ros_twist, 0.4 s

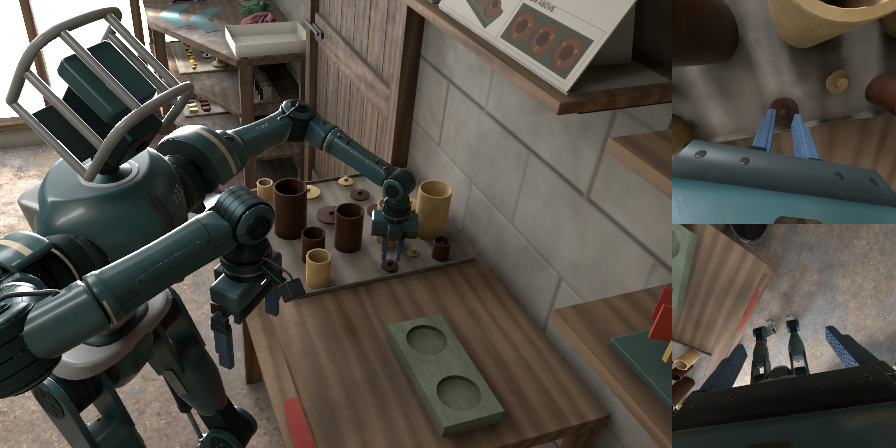R 397 -126 357, 0 0 -100, 0 -100 0, 110. L 380 519 47, 0 1 -100, 93 38 0, 24. Base. Camera 778 -664 1024, -35 74 -58, 89 45 4

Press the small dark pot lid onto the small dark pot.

right_twist: {linear: {x: 0.000, y: 0.000, z: 0.000}, angular: {x: 0.00, y: 0.00, z: 0.00}}
right_gripper: {position: 0.110}
left_twist: {linear: {x: 0.000, y: 0.000, z: -0.030}, angular: {x: 0.00, y: 0.00, z: 0.00}}
left_gripper: {position: 0.024}
cmd_vel: {linear: {x: 0.000, y: 0.000}, angular: {z: 0.000}}
